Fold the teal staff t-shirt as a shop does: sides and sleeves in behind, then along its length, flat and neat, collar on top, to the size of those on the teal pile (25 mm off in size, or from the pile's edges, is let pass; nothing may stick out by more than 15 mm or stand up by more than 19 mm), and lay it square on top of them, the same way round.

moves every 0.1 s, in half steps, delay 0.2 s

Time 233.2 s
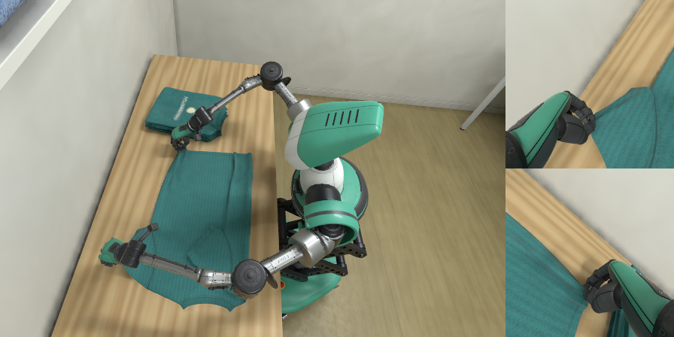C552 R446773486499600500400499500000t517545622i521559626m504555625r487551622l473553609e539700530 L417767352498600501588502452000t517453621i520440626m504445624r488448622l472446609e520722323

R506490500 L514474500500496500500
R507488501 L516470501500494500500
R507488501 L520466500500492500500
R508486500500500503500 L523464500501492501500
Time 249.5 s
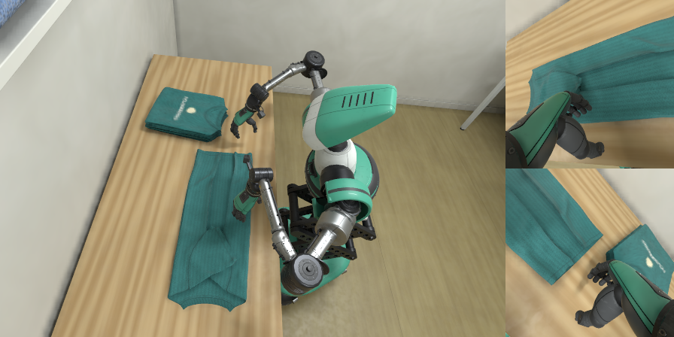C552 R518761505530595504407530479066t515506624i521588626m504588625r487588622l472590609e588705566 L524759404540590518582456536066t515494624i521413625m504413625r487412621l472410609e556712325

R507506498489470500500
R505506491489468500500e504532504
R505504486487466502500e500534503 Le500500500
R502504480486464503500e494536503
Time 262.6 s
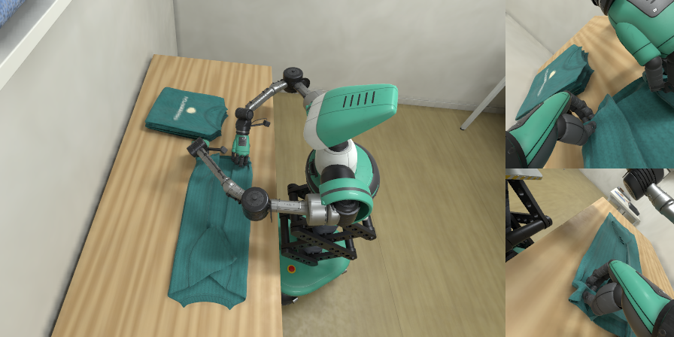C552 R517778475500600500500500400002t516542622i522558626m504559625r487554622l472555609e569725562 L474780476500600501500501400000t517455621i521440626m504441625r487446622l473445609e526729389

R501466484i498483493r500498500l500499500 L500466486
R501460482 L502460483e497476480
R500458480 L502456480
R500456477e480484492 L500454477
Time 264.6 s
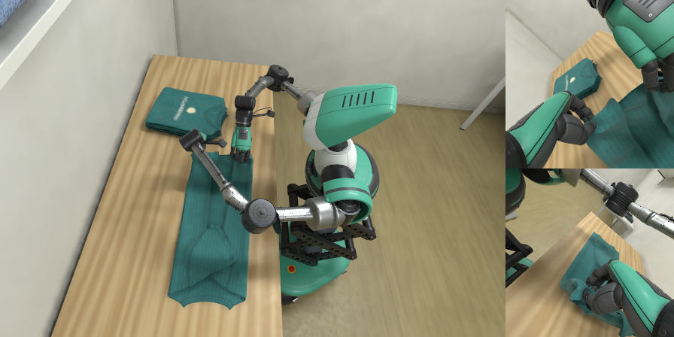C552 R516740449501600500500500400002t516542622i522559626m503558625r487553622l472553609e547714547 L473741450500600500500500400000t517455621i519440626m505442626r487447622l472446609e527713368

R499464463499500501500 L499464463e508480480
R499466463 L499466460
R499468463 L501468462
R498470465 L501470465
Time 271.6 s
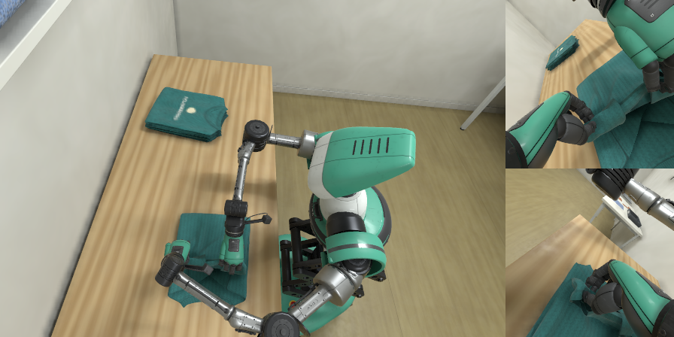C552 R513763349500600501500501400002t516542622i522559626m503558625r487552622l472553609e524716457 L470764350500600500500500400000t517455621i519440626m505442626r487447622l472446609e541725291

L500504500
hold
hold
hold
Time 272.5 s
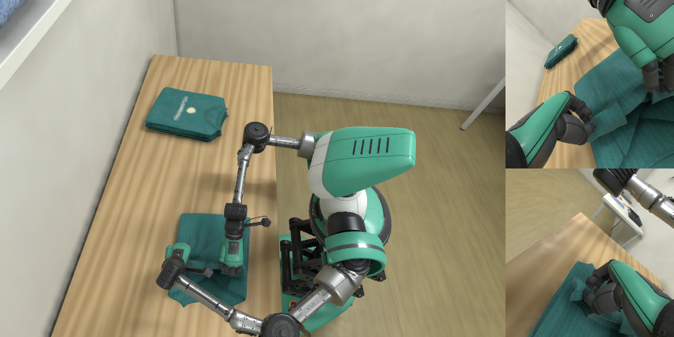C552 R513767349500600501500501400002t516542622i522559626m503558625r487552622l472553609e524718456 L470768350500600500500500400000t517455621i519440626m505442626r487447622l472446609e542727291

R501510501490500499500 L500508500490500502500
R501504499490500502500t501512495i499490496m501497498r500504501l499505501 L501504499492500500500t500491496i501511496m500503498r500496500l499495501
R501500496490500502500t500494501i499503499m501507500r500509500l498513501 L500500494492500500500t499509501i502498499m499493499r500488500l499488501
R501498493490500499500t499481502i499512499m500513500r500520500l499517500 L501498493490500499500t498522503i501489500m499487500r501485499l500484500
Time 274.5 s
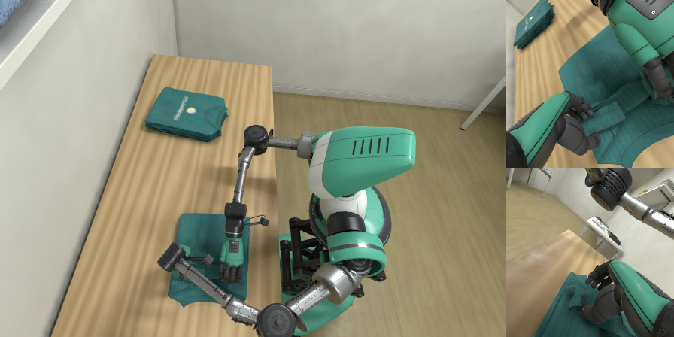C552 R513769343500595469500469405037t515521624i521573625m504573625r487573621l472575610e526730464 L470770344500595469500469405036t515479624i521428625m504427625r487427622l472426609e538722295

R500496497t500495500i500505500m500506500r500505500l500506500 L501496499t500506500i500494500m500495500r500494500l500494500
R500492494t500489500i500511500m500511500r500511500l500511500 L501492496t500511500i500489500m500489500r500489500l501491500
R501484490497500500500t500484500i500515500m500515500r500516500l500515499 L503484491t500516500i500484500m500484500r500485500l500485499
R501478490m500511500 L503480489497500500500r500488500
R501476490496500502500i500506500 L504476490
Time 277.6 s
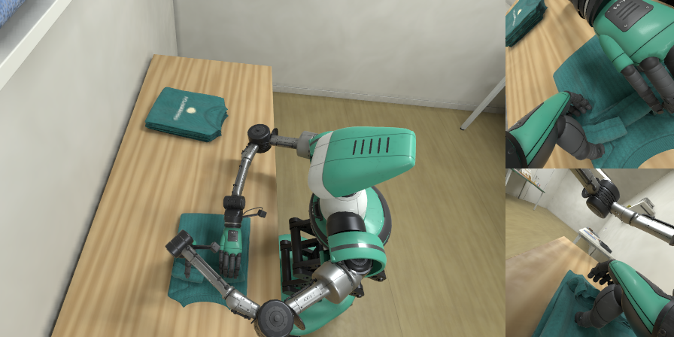C552 R511769350500589455500455411070t515504624i521589625m504589625r487590621l472591609e531738474 L474771350500592462500462408070t515496624i521411625m504411625r487410622l472409608e537721296

R502502477 L502502474
R502500474 L501502473
R502500474 L501500473
R502502474e490492476 L499500475
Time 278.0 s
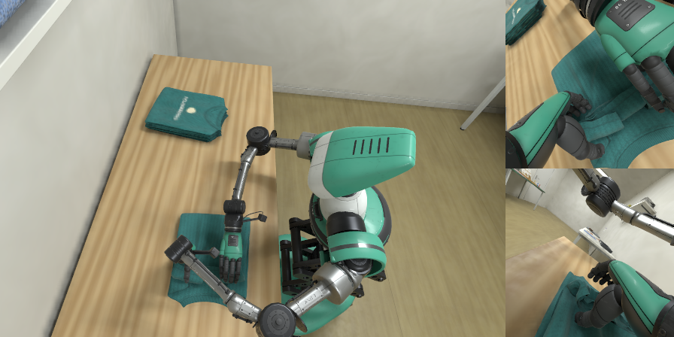C552 R512770345500589455500455411070t515504624i521589625m504589625r487590621l472591609e530738471 L474772345500592462500462408070t515496624i521411625m504410625r487410622l472409608e539721294

R502502474 L501500476
R501500473 L501500476e507492490
R502498474 L501498473
R502498474 L501500473
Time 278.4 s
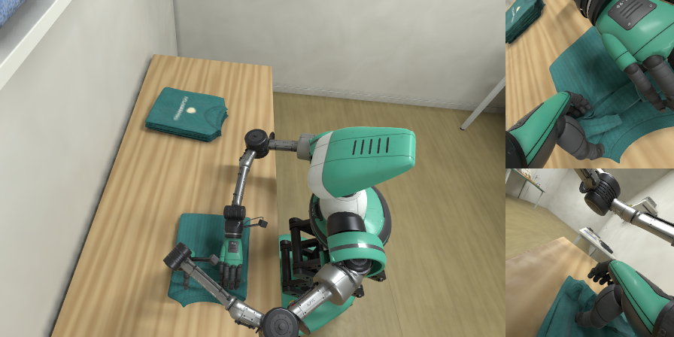C552 R512771340500589455500455411070t515504624i521589625m504589625r487590621l472591609e528737466 L474772340500592462500462408071t515496624i521411625m504410625r487410622l472409608e540722292

R501500476 L501500476
R500500480 L500500480
R500500486 L500500486
R500500492 L500500492
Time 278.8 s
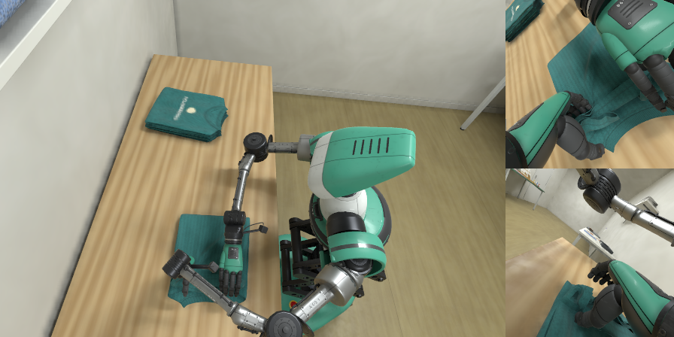C552 R513771335500589455500455411070t515504624i521589625m504589625r487590621l472591609e527737461 L474772335500592462500462408071t515496624i521410625m504410625r487410622l472409608e542721289

hold
hold
hold
Lm500501500
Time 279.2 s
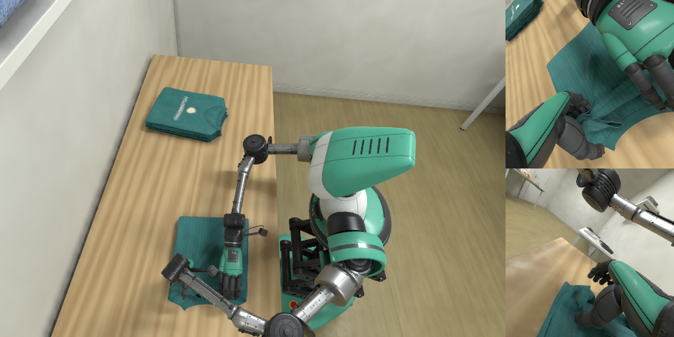C552 R513771333500589455500455411070t515504624i521589625m504589625r487590621l472591609e527737459 L474772333500592462500462408071t515496624i521410625m504410625r487410622l472409608e543721289

Lm500501501
hold
hold
hold
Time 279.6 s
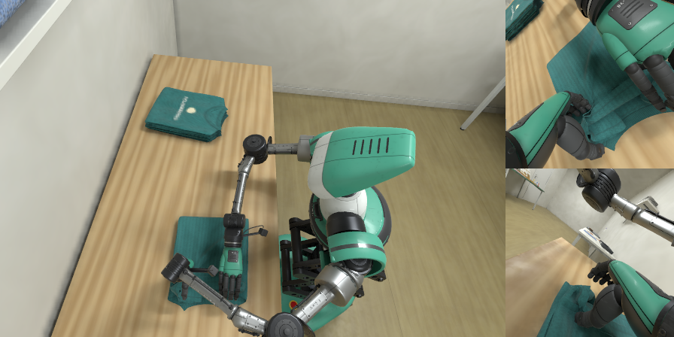C552 R513771333500589455500455411070t515504624i521589625m504589625r487590621l472591609e527737459 L474772333500592462500462408071t515496624i521410625m504410625r487410622l472409608e543721289

Lm500500499
Rt500501500
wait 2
R501498499 L501498499
L501498496
R503494494 L501494493
R501492490 L500492492
R501490487 L500492489
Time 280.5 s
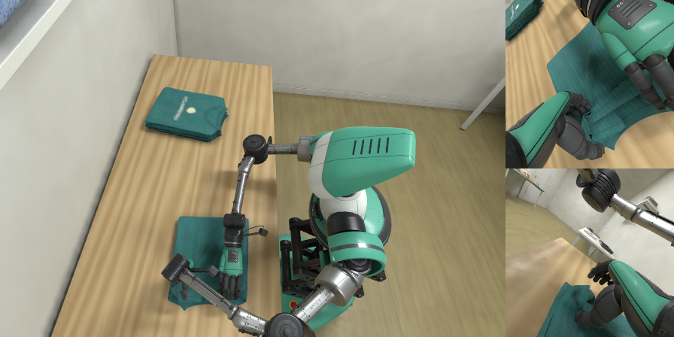C552 R513771332500589455500455411069t515505624i521589625m504589625r487590621l472591609e527737459 L474772332500592462500462408071t515496624i521410625m504410625r487410622l472409608e543721289

R501492484t500499500 L501494484
R501492482 L501494482
R504494479 L501494479
R502496477 L500496477
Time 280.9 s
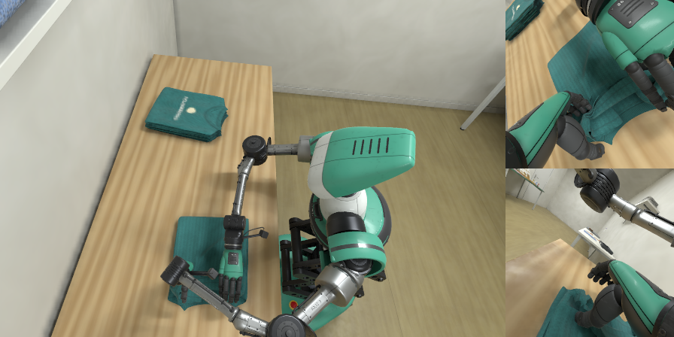C552 R513769329500589455500455411070t515504624i521589625m504589625r487590621l472591609e526736456 L474771329500592462500462408071t515496624i521411625m504410625r487410622l472409608e544720288

R502496477 L501498476
R501498476 L501498476
R501498476 L501498476
R504500476t500501500e498492476 L501500476
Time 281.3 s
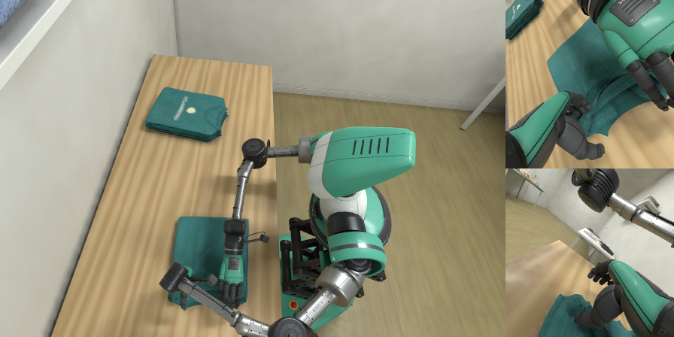C552 R513768325500589455500455411070t515504624i521589625m504589625r487590621l472591609e526736452 L474770325500592462500462408071t515496624i521411625m504410625r487410622l472409608e545720286

R502500477 L501502476
R501500479 L500502477
R502500480 L500502480
R501500484 L501500484
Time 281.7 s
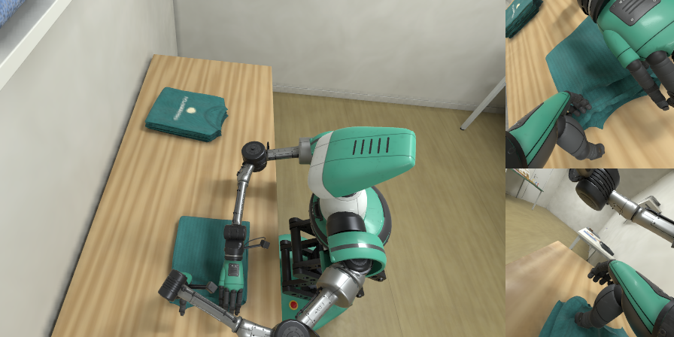C552 R514768320500589455500455411070t515504624i521589625m504589625r487590621l472591609e526735447 L474770320500592462500462408071t515496624i521411625m504410625r487410622l472409608e547720285

R501500490 L501500490
R500498494 L500498494
hold
hold
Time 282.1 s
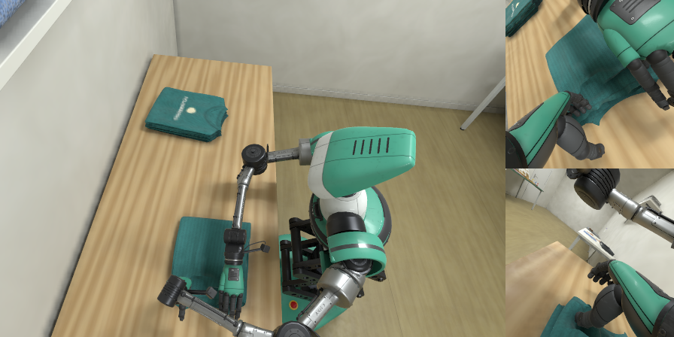C552 R514768317500589455500455411070t515504624i521589625m504589625r487590621l472591609e526735444 L474770317500592462500462408071t515496624i521411625m504410625r487410622l472409608e548721284

hold
R501496501 L501498501
R501492501 L501494501
R500486500 L500486500
R500480500 L500480500
R501476501 L500478503
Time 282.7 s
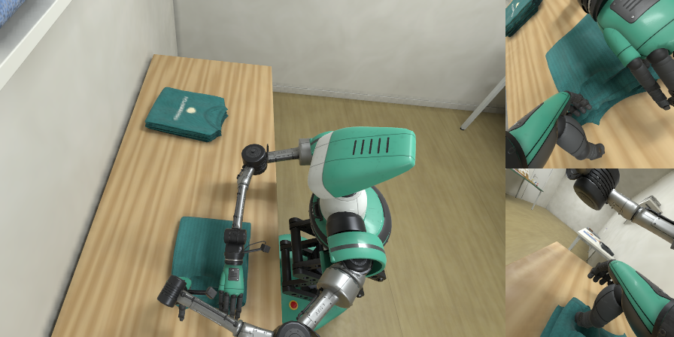C552 R514768317500589455500455411070t515504624i521589625m504589625r487590621l472591609e526735444 L474770317500592462500462408071t515496624i521411625m504410625r487410622l472409608e548720284

R500476503 L502478504
R500480506 L500480506
R500484511501500501500 L500482511
R498488526504500501500 L501486525
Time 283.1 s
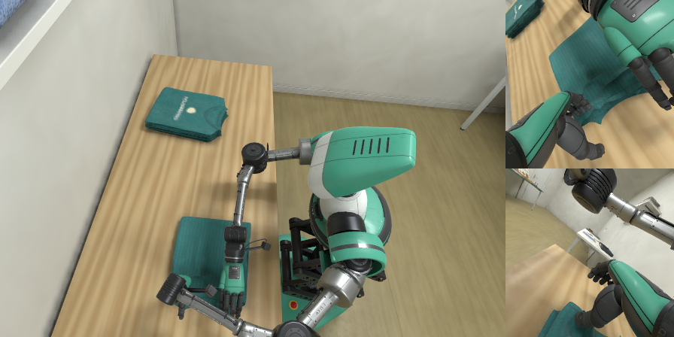C552 R514763317500589455500455411070t515504624i521589625m504589625r487590621l472591609e525733444 L474766317500592462500462408071t515496624i521411625m504410625r487410622l472409608e547719284

R497490541506500500500 L502488541501500499500e490490510
R496492557507500498500e498486548 L501492557503500500500
R499494565507500498500e500484555 L500492566506500500500
R497494567508500500500 L500494569506500500500
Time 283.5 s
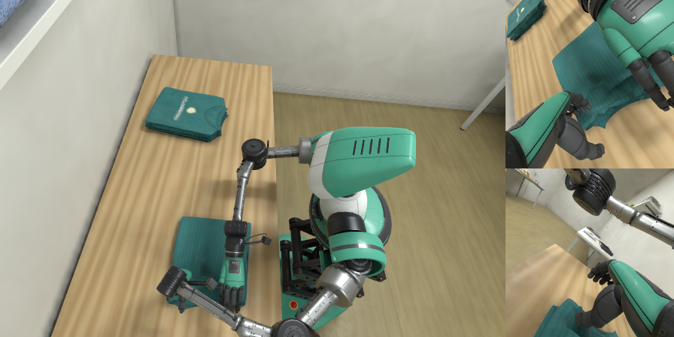C552 R514761322500590457500457410070t515504624i521589625m504589625r487590621l472591609e525731448 L474763322500592462500462408071t515496624i521411625m504410625r487410622l472409608e546718286

R496496565508498500500 L501496568506500500500
R496498560508498500500 L501498562506500500500
R497502555507500498500 L501500559506500500500
R498506551506500500500 L500506558506500500500
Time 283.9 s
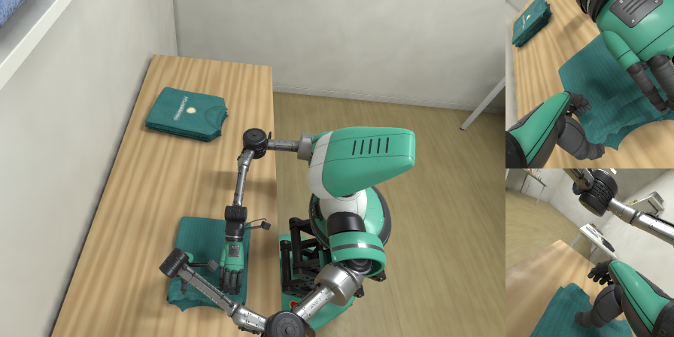C552 R513760336500592462500462408070t515504624i521589625m504589625r487590621l472591609e525728460 L474762336500594465500465406071t515496624i521411625m504410625r487410622l472409608e542718290

R498510551506500500500 L501510557506500500500
R498514551506500500500e512498539 L501512557506500500500e486502520
R498516548507500498500e514498538 L500514555504500501500e486502520
R499514541e512500531 L501514548504500501500e488504519
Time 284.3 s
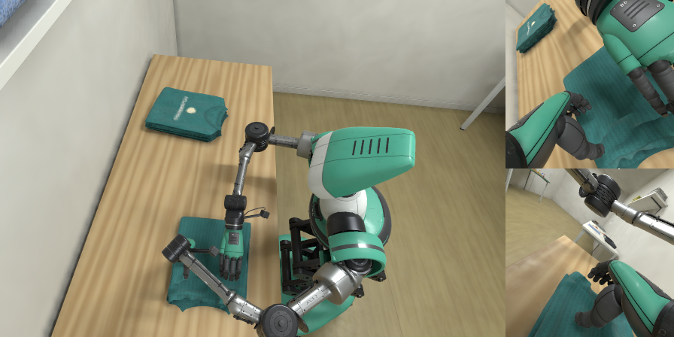C552 R512761346499594465500465406070t515504624i521589625m504589625r487590621l472591609e528729469 L474763347500595468500468405071t515496624i521411625m504410625r487410622l472409608e538719294

R501514534 L501514540506500500500
R499510524503500500500 L501510525
R499506513 L500504517
R500502506
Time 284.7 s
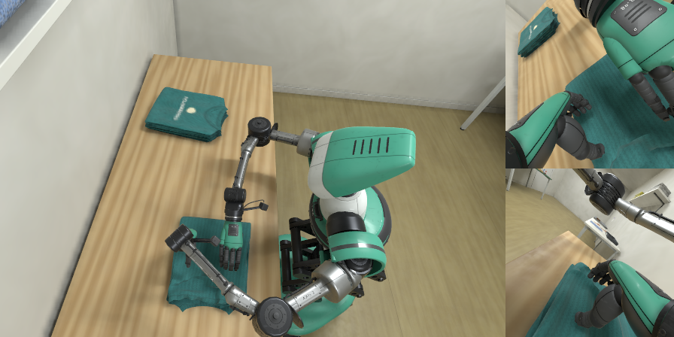C552 R511764356500595468500468405070t515504624i521589625m504589625r487590621l472591609e530729476 L474766358500596472500472404071t515496624i521411625m504410625r487410622l472409608e536720298

L501500501
hold
hold
hold
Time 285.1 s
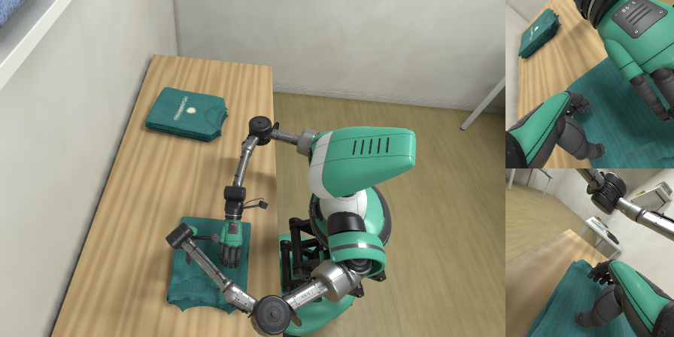C552 R511765358500595469500469405070t515504624i521589625m504589625r487590621l472591609e531729478 L474767360500596472500472404071t515496624i521411625m504410625r487410622l472409608e535720299

hold
R500502500 L500502500
R500508500 L500508500
R500516500 L500514500
R501522499 L500520500
R503522500 L500520500
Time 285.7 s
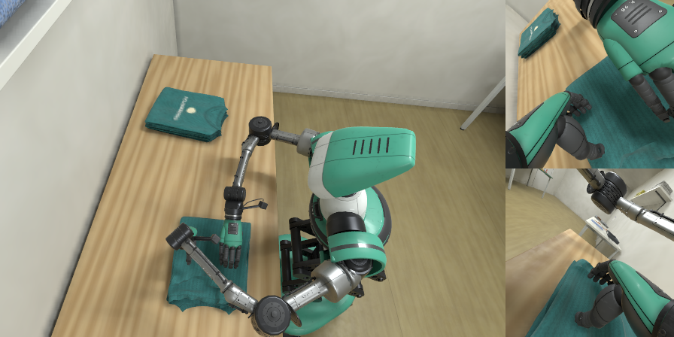C552 R511766358500595469500469405070t515504624i521589625m504589625r487590621l472591609e531730477 L474768360500596472500472404071t515496624i521411625m504410625r487410622l472409608e535721299

R501520501 L500518500
R500514500 L501512501
R500510500 L501508501
R502504504 L502502504
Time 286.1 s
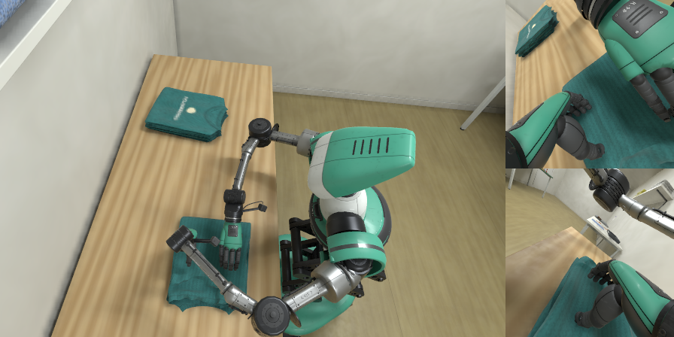C552 R511771358500595469500469405070t515504624i521589625m504589625r487590621l472591609e531732477 L473772360500596472500472404071t515496624i521411625m504410625r487410622l472409608e535722299

R502500510 L500500506
R502498516 L500500511
R500498520 L502500516
R500500517 L502500516
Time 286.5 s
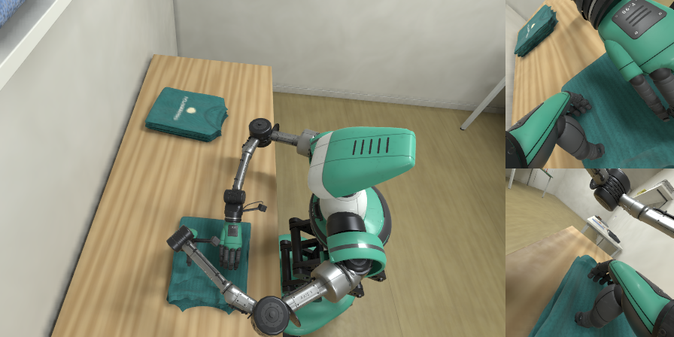C552 R511772359500595469500469405069t515505624i521589625m504589625r487590621l472591609e532733478 L474773361500596472500472404071t515496624i521411625m504410625r487410622l472409608e535723299

R499500513 L500498511
hold
hold
hold
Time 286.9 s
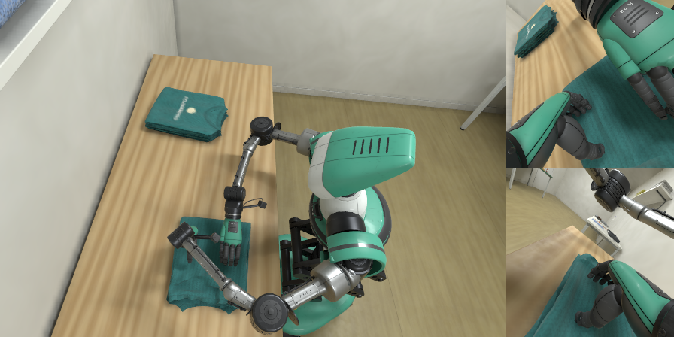C552 R511772362500595469500469405069t515505624i521589625m504589625r487590621l472591609e533733481 L474773364500596472500472404071t515496624i521411625m504410625r487410622l472409608e534723301

hold
R501502501 L501502501
R501506501 L501504501
R502508504 L500506503
R500506506 L500504506
R500502508 L502502507
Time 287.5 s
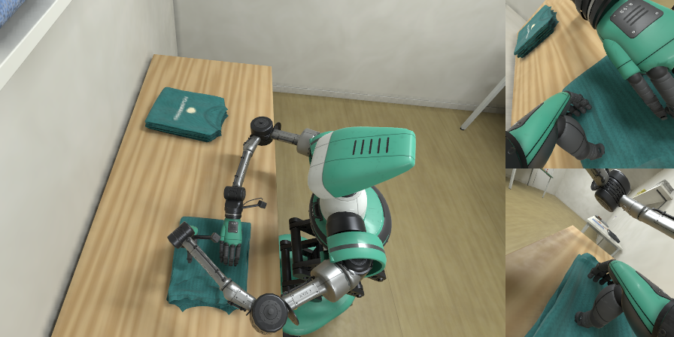C552 R511772363500595469500469405069t515505624i521589625m504589625r487590621l472591609e533733481 L474773364500596472500472404071t515496624i521411625m504410625r487410622l472409608e534723301

R502500510t500499500 L500500508
R502500513 L500500508
R500500514t500498500 L500500511
R500500511e504494510 L500500511
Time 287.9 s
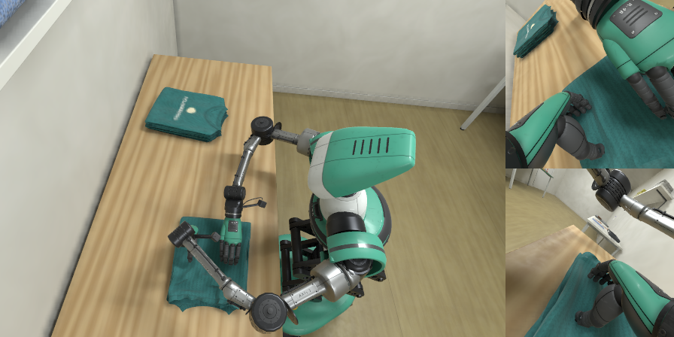C552 R511773364500595469500469405069t515505624i521589625m504589625r487590621l472591609e534734482 L474774365500596472500472404071t515496624i521411625m504410625r487410622l472409608e534724302

R500500508 L500498508
R500500506
Rt500498500
L500500500
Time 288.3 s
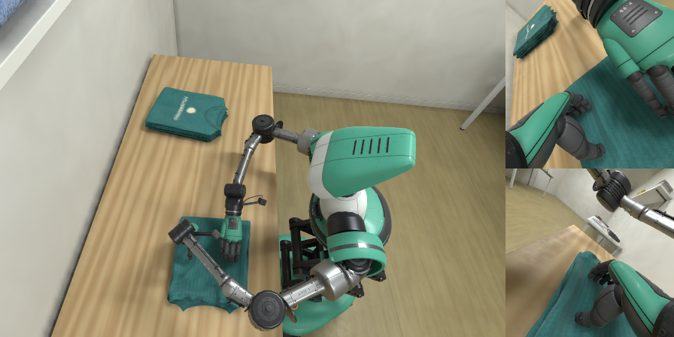C552 R511773366500595469500469405069t515505624i521589625m504589625r487590621l472591609e535733484 L474774367500596472500472404071t515496624i521411625m504410625r487410622l472409608e533724303

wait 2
Rt500498500
hold
R500496500 L500496500
R500494500 L500494500
R501490501 L500490500
R501486501 L501486501
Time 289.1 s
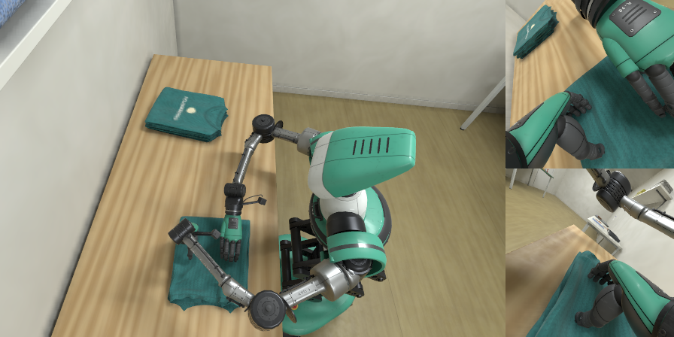C552 R511773367500595469500469405070t515504624i521589625m504589625r487590621l472591609e535733485 L473774367500596472500472404071t515496624i521411625m504410625r487410622l472409608e533724303

R500482500 L501480501
R500478500t500501500 L501478499e500484497
R500474500 L501476499
R500472500 L501474499
